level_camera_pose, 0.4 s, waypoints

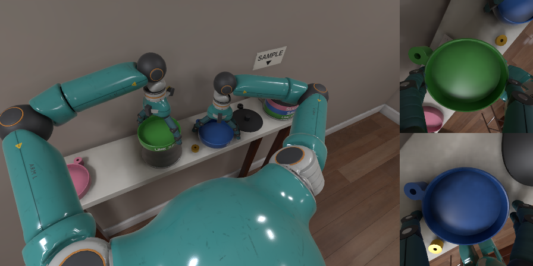R 101 636 568, 0 100 0, 99 0 -11, 126, tips 0 -87 138, 12 87 139, -12 87 139. L -101 537 479, 1 100 0, 85 -1 -53, 126, tips 0 76 144, 12 -74 145, -12 -74 145. Base. Camera 651, 4 75 66, 100 -6 0
R525659392500600500599500489126t500500500i500500500m500500500 L475634370501600500585499447126t500500500i500500500m500500500 B500500500

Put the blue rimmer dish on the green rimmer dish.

Rt500499500 L475636370501600500585499447118t500469507i500524506m500523506
